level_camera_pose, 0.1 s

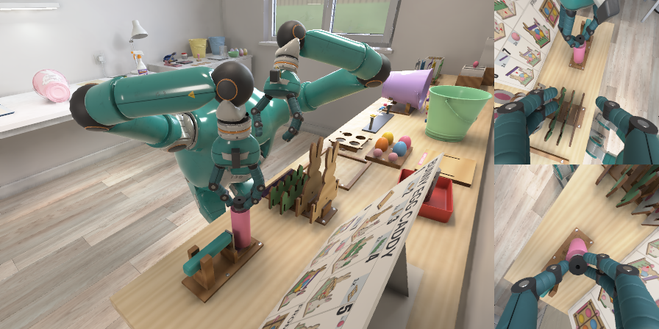R -26 342 446, 0 100 0, 100 0 4, 19, tips 0 -19 145, 12 17 146, -12 17 147. L 57 264 608, -21 86 -47, -90 2 44, 56, tips 0 37 145, 12 -36 146, -12 -35 147. Base. Camera 1261, -1 50 87, 100 3 0
R493585362500600500600500504019t500500500i500500500m500500500 L514566402479586453410502544056t500500500i500500500m500500500 B500500500

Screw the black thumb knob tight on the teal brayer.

R493585362501600500591499458004t500512495i500490497m500489496
